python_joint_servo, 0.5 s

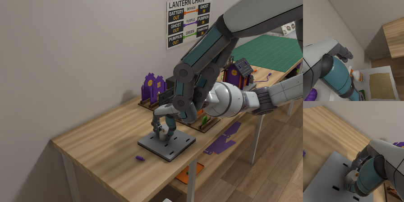R joints 70 18 -51 99 6 -100 67, 794 -33 43, 8 -4 -100, 92 -38 9, 28, tips 23 32 153, 30 80 154, 6 80 154. L joints 43 91 26 110 94 -97 21, 504 545 524, 0 0 -100, -100 0 0, 119, tips 21 14 152, 30 -130 154, 6 -130 154. Torso joints 469. Base. Camera 528 810 667, 31 -83 -47, -94 -34 -2
right.servo_j([1.219, 0.316, -0.883, 1.724, 0.108, -1.745, 1.161])
right.gripper.move(0.028)
right.move_thumb(0.023, 0.032, 0.153)
right.move_index(0.030, 0.080, 0.154)
right.move_middle(0.006, 0.080, 0.154)
left.servo_j([0.758, 1.588, 0.450, 1.926, 1.637, -1.698, 0.366])
left.gripper.move(0.119)
left.move_thumb(0.021, 0.014, 0.152)
left.move_index(0.030, -0.130, 0.154)
left.move_middle(0.006, -0.130, 0.154)
torso.move(0.469)
base.move(0.000, 0.000, 0.000)

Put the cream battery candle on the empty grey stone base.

right.servo_j([1.222, 0.315, -0.881, 1.726, 0.109, -1.749, 1.160])
right.gripper.move(0.013)
right.move_thumb(0.023, 0.050, 0.148)
right.move_index(0.030, 0.069, 0.151)
right.move_middle(0.006, 0.074, 0.152)
